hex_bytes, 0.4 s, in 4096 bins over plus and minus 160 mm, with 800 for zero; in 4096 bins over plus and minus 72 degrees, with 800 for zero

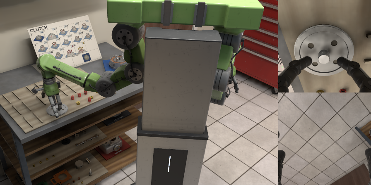R 482 890 1405, 0 100 0, -100 0 6, 126, tips 18 -74 147, 18 74 147, -18 74 147, -18 -74 147. L -408 939 1266, 1 100 0, -55 0 84, 126, tips 18 98 131, 18 -104 128, -18 -28 146, -18 28 147. Base. Camera 976, 2 55 83, 100 -3 0

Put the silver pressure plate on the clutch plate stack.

8008008008008008000008008008008008008008008008008008008008017FE85E800800800000800800800800800800800800800800800800800800800
